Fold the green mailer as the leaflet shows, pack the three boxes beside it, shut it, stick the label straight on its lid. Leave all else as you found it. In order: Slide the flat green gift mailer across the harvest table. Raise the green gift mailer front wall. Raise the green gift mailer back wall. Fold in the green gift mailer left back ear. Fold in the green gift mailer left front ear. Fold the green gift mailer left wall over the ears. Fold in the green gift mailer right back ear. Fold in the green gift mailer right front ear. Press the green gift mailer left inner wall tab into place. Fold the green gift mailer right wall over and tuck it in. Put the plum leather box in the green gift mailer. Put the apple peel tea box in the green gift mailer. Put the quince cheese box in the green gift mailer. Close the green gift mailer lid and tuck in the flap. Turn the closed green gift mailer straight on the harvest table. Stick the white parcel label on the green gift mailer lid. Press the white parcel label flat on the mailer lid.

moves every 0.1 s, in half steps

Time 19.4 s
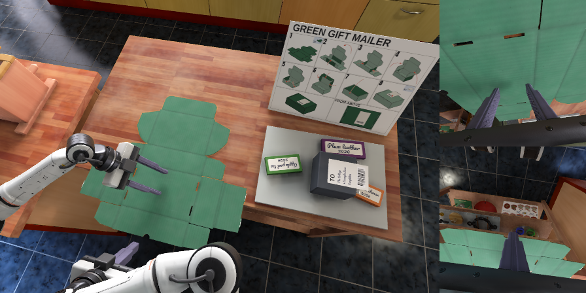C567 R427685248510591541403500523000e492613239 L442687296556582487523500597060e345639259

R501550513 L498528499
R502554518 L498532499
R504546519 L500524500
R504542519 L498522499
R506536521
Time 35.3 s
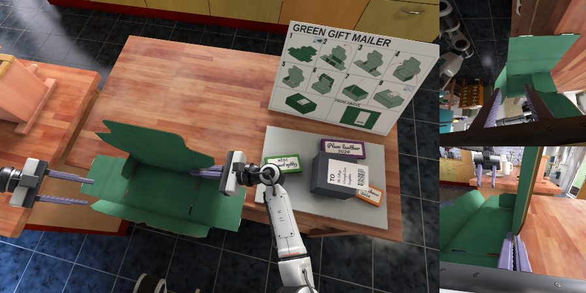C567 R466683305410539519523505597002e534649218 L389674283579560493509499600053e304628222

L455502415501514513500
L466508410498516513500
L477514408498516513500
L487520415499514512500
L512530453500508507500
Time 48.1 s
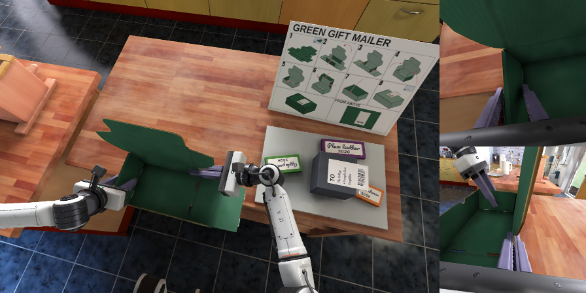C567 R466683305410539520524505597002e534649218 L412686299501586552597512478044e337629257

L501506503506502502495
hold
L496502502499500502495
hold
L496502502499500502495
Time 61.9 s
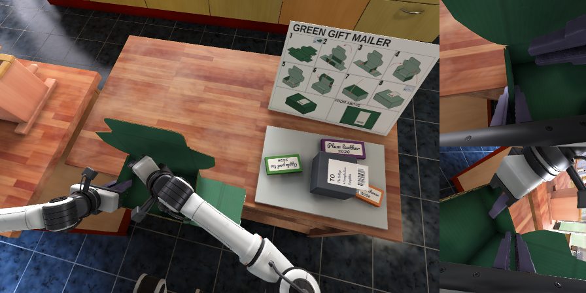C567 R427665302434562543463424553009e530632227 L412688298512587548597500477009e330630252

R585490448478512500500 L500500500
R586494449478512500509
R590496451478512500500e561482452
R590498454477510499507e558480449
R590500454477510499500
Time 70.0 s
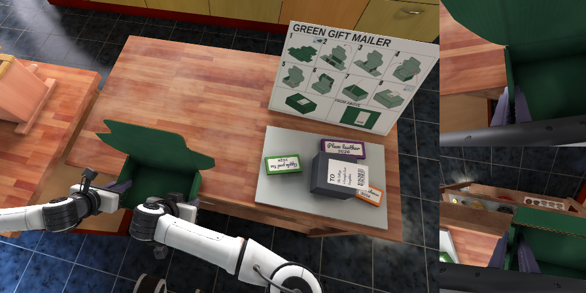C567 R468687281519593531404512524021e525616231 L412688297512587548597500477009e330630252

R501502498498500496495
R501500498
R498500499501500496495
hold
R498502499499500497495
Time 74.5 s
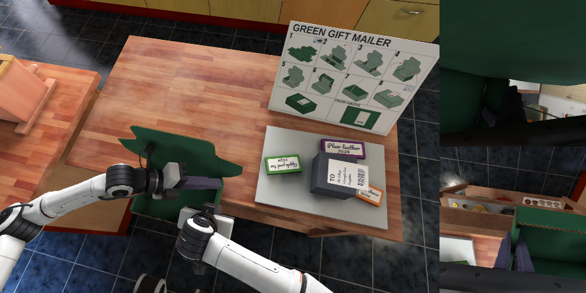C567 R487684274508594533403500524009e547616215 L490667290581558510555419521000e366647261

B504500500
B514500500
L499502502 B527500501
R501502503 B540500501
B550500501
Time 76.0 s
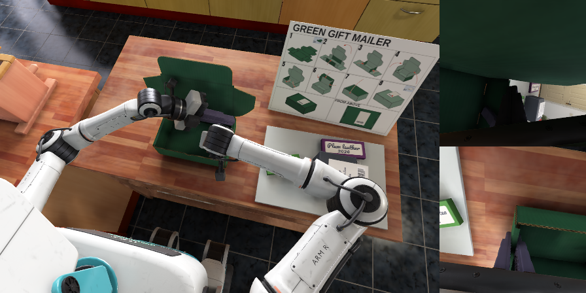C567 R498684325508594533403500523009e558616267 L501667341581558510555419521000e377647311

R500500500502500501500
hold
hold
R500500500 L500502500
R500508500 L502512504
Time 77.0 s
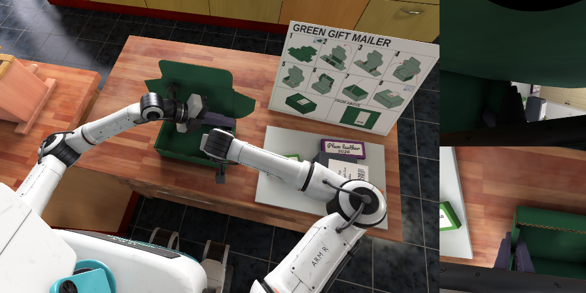C567 R498687325508594533403500524009e558618267 L502671342582556510553418521000e377649310

L493542503
R498508499500500500510 L492548502
R498508499500500500504 L493550503
hold
hold
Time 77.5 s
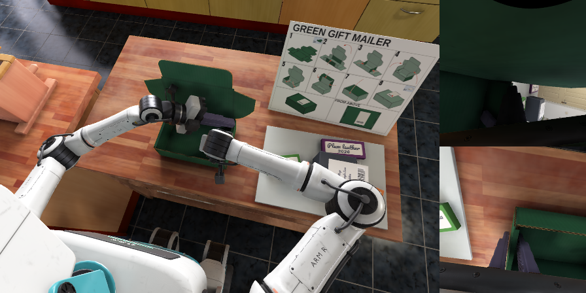C567 R498688325508594533403500524019e558618267 L501672342584553510551416521000e376651309

hold
R502500504
hold
hold
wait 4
R502504504
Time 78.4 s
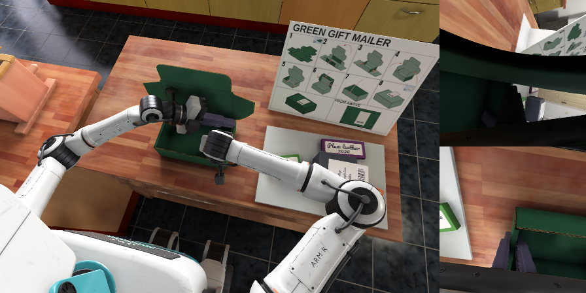C567 R498687325508594534403500524013e558618267 L502672342584553510551416521000e376651309

hold
hold
hold
R501502503499500502518
hold
hold
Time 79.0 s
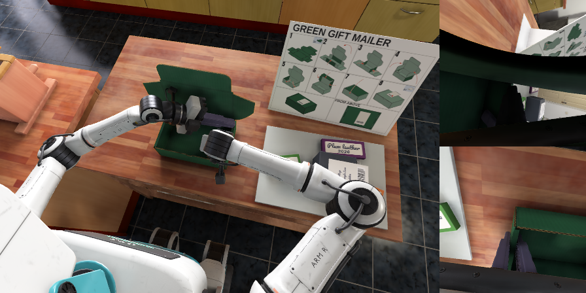C567 R498688325508594533403500524023e558618267 L502672342584553510551416521000e376651309

hold
hold
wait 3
R503490502 L499504494
R502474501 L496472488498500511507
R498442489 L468460483487496501500
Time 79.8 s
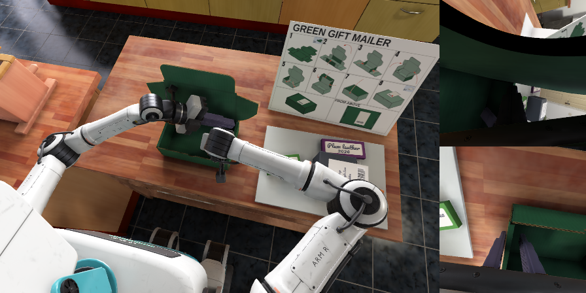C567 R498685325507594533403499524031e559617267 L501670341582557509554419522000e377649310

R497414476500500500504 L428464486474490495509
R512412479497508501500 L407480489467486492500
R534428489496518502507 L407484491466486490505
R560454499495526504500 L410488495468486491500
R578474506492532504505 L409490500468486491504
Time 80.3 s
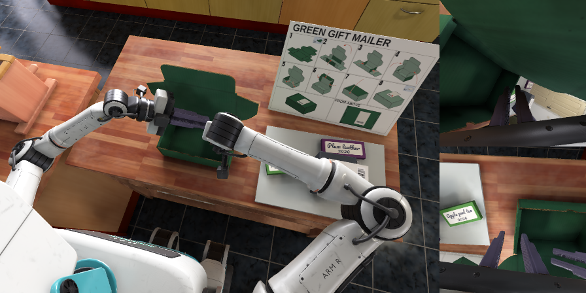C567 R505665321509595530406498535038e562608262 L478663338585553505544425550012e356649304

R585488509491536506500 L407492506466484490500
R585494509493536507504 L407494513465484491504
R586498504494536506500 L407494513467486492500
R587500502494536506504 L407494513468486491504
R586502504494536506500 L407494513468486491500
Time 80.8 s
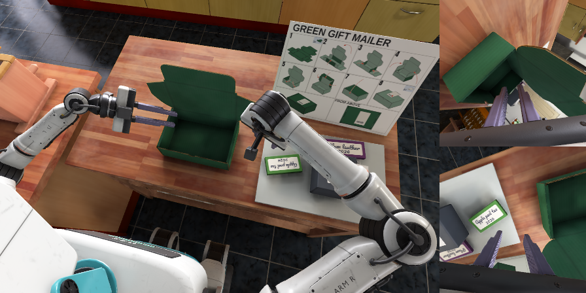C567 R528663323511597520424496564050e569609253 L453661341589546502528442577024e337648293

R586502504492536504504e513494477 L409494514468486491504
R586502504492534504500e509496482 L409494514468486491500
R586500504494534506504 L412492514466486490504
R586502504494536506500 L420490519468486491500
R588500505494536506503 L435484529468486491504
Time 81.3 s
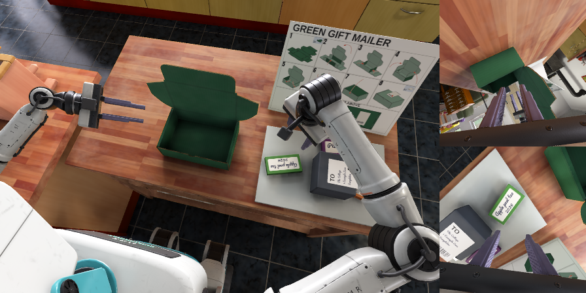C567 R552663324510599509450497586058e571609248 L428659346592538501512467594032e326644283

R588500505492536504500 L465474546468484491500
R586502504492536504504 L493464565468484491504
R586502504494534506500 L512460575467486492500
R588502505494534506504 L516460573469486492500
R586502504494536506500 L511476545482490495500
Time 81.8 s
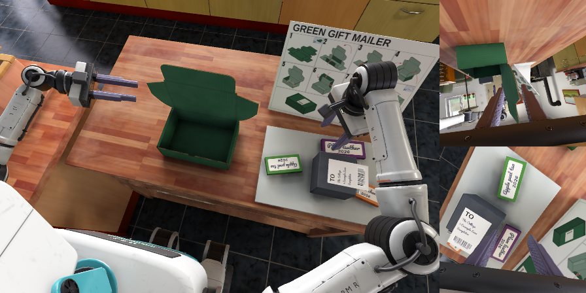C567 R576663325505600499481501598069e570610251 L426649363595531503497497600040e334643292

R582504504492536504504
R573516505493534503500 L502500501
R563528506495532504500
R541524503497520501500
R516510501
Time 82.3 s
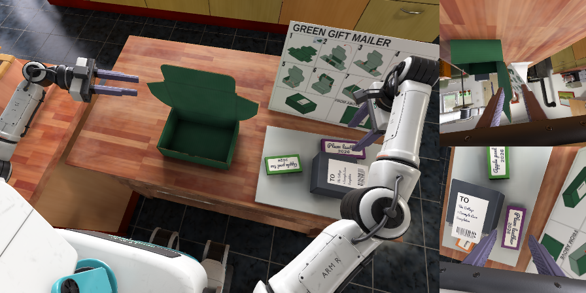C567 R594668325498600493510507599073e561610263 L426649365595531504495500600040e335643293

hold
hold
R500500500500500500500
hold
hold
L498500499
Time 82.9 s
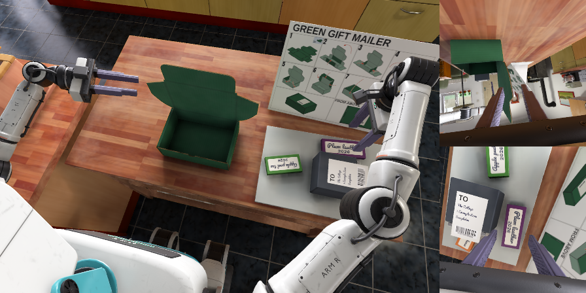C567 R594668325499600493510507599073e562610263 L426648365595531504495500600040e335643293

hold
hold
hold
R503540499
R506578499500502500500
R506590499
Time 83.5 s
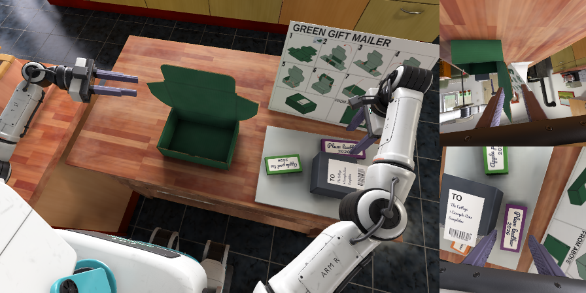C567 R595676325499600493511507599073e563614262 L426648365595531504495500600040e335643293

R502578501
R500554500
R500530500
R500512500
hold
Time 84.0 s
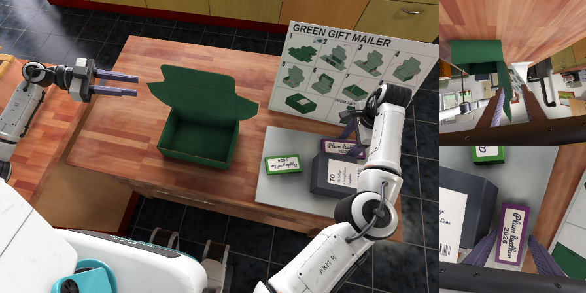C567 R595689325499600493511507599073e563620262 L426648365595531504495500600040e335643293

hold
R500500500500500500497
hold
R500500500500500500496
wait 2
R500500500500500500497
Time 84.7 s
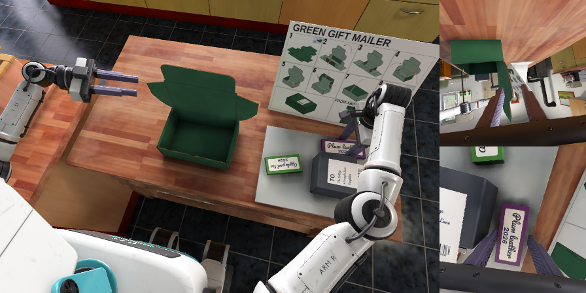C567 R595689325499600493511507599066e563620262 L426648365595531504495500600040e335643293

hold
R500500500500500500497
hold
R500500500500500500497
hold
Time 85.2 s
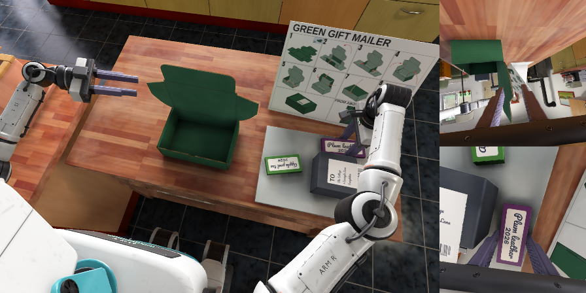C567 R595689325499600493511507599060e563620262 L426648365595531504495500600040e335643293

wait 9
R498498499
hold
hold
hold
R500454500
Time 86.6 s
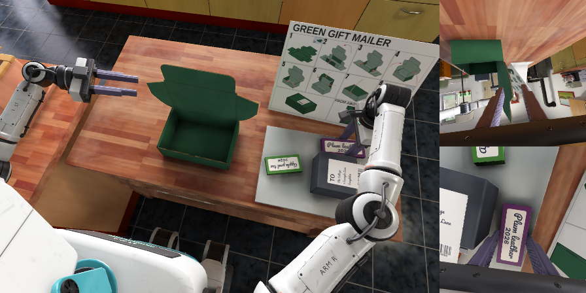C567 R595689325499600493511507599060e563620261 L426648365595531504495500600040e335643293

R500408500
R498390499
R492398497
R464430496500502500500
R435462493
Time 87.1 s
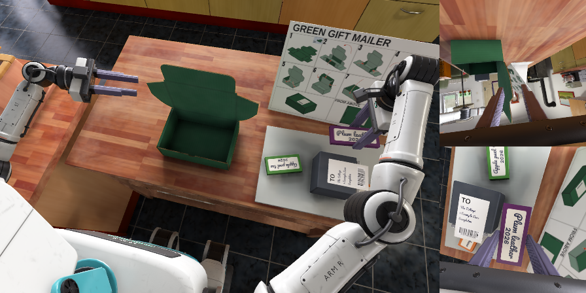C567 R591665324499600494512506599060e564609260 L426648365595531504495500600040e335643293

R417484488503504499500 L500500500
R403494486504506501500e531500453
R394502483502506501500
R392502486502506501500
R391502488503506502500
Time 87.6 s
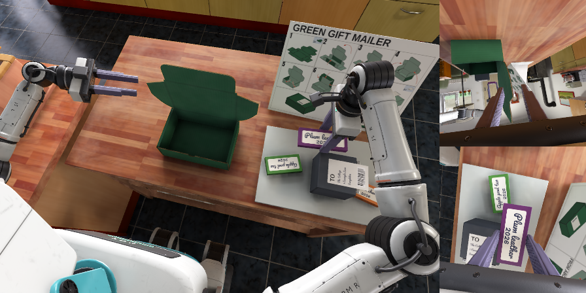C567 R566663321501600496517504599060e570609250 L426648365595531504496500600040e335643293

R392502486503504502500
R392502486502504501500
R391502488501506503500
R390504492501506503500
R392504496502504501500e479492532
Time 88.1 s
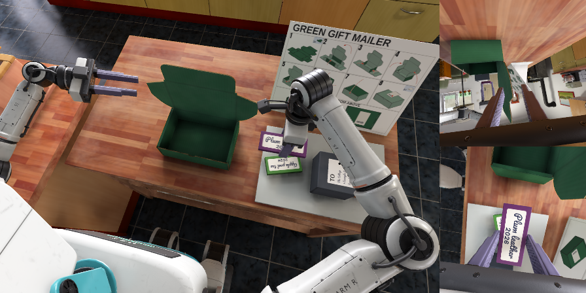C567 R536663318501600499522501598060e569610253 L426648365595531504496500600040e335643293

R392502503502502501500
R394500509502502501500
R394502516
R396502520
R396502523
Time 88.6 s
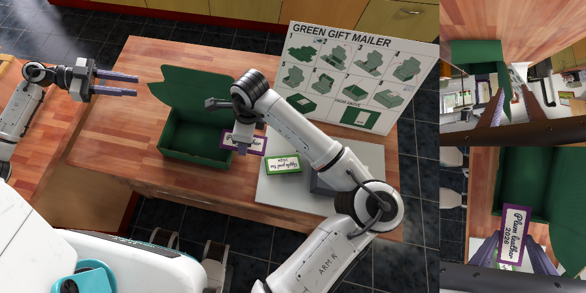C567 R507664321501600500523500597060e557608267 L426648365595531504495500600040e335643293

R397502525
R396504527
R396504527
R400510525
R404522525
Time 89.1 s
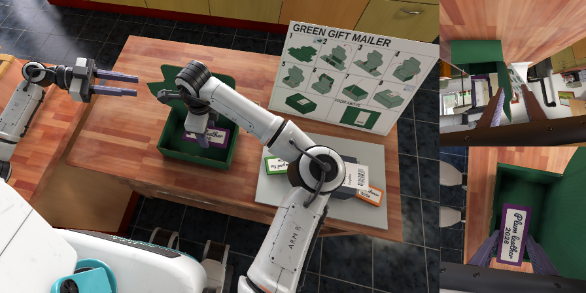C567 R479665328501600499523501597060e536608282 L426648365595531504495500600040e335643293

R430522519
R470510506
hold
hold
R502506501
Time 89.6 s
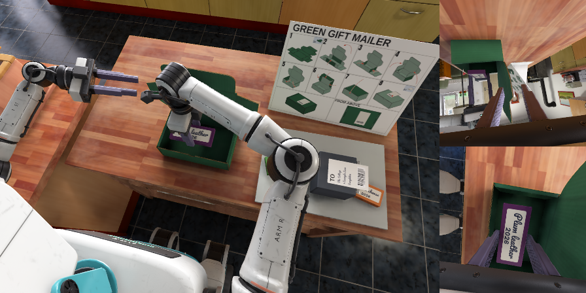C567 R470668331500600500523500597060e529609286 L426648365595531504495500600040e335643293

R503534502
R509566501502502501500
R513582502
R512578501500502500500e508532498
R507560500
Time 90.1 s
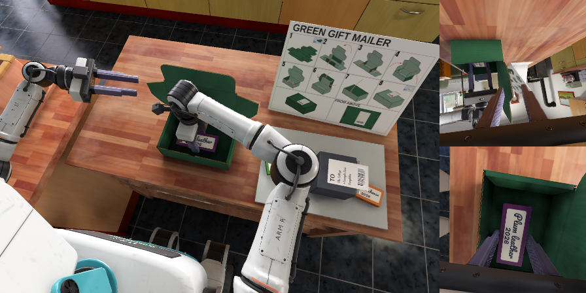C567 R472685331500600500524500597060e531617285 L426649365595531504495500600040e335643293

R503538499
R500520500 L500500500
R500508500500500500512
hold
R500500500
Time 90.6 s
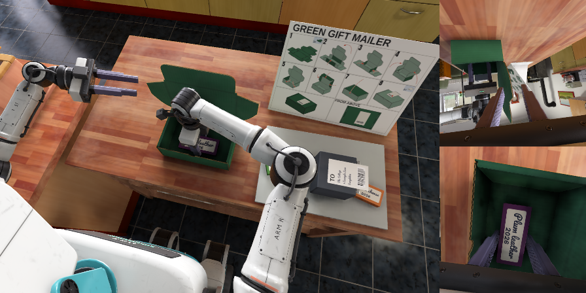C567 R472690331500600500525500597060e531619285 L426649365595531504495500600040e335643293

hold
hold
hold
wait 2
R500456500
R500412500
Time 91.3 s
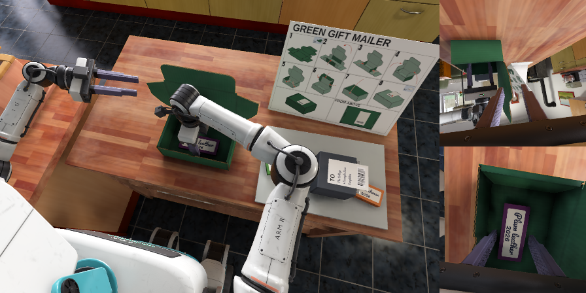C567 R472684331500600500525500597072e531617285 L426649365595531504495500600040e335643293

R500394500
R506402499500500500503
R533426490500496500500
R565454481498492499500
R588478476498490499500
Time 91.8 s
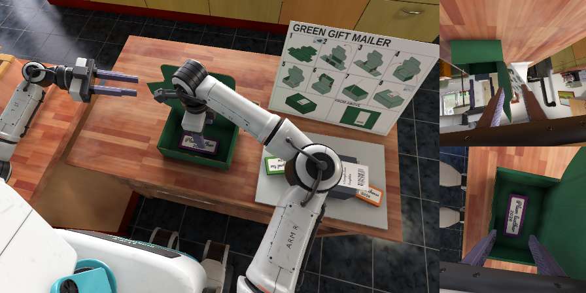C567 R482664328500600500521500598075e537607282 L426649365595531504496500600040e335643293

R596494475500488500500
R598498471500486500500
R600498472498486499504
R599498474498488499500
R597500473498488499500
